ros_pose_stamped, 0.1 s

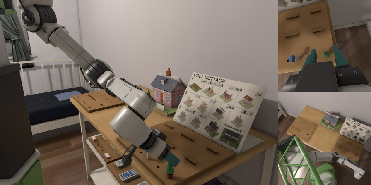R -12 -526 900, 37 -57 -73, -84 -55 0, 52. Base. Camera -625 -454 1314, 96 3 -29, 2 -100 -3
pose: {position: {x: -0.0120, y: -0.5259, z: 0.8996}, orientation: {x: 0.819, y: -0.444, z: 0.321, w: 0.172}}
gripper: {position: 0.0521}
base: {forward: 0.0000, left: 0.0000, turn_left: 0.000}

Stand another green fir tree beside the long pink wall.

pose: {position: {x: -0.0116, y: -0.5273, z: 0.8913}, orientation: {x: 0.818, y: -0.445, z: 0.319, w: 0.175}}
